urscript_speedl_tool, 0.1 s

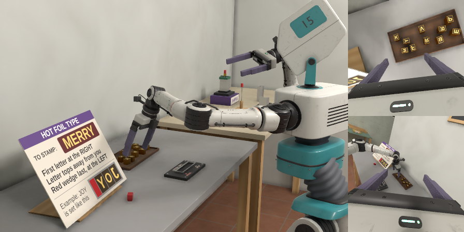R 275 246 1945, -93 22 -30, -35 -26 90, 128. L -155 570 1759, -34 93 12, 50 7 86, 128. Base. Camera 644, 0 23 97, 100 -1 0

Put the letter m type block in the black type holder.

speedl(in_tool([0.000, 0.000, 0.000, 0.00, 0.00, 0.00]), a=5) # right
rq_move(0) # right
speedl(in_tool([0.001, -0.001, 0.017, 0.02, -0.03, -0.02]), a=5) # left
rq_move(80) # left
set_base([0.000, 0.000, 0.00])
